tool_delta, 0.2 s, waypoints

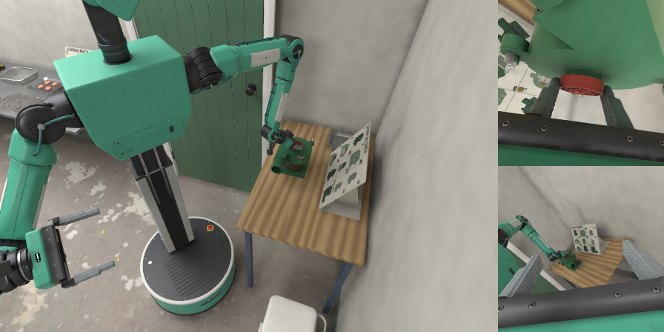R -327 536 313, 87 11 49, 41 40 -82, 110. L 227 984 1109, 70 64 31, -41 1 91, 56. Base. Camera 1151, -1 72 70, 100 2 0

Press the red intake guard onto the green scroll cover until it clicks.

R500500499 L504500502500500500490 B500500500
